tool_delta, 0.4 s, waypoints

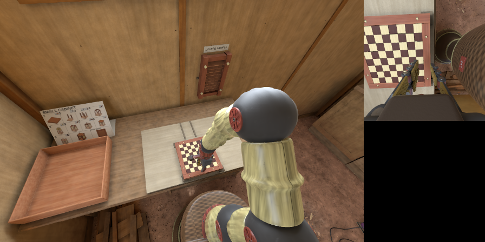R 127 858 329, 0 100 0, 25 0 -97, 33. Base. Camera 970, 0 77 63, 100 0 0

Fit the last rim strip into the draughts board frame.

R488460449500500500538 B500500500
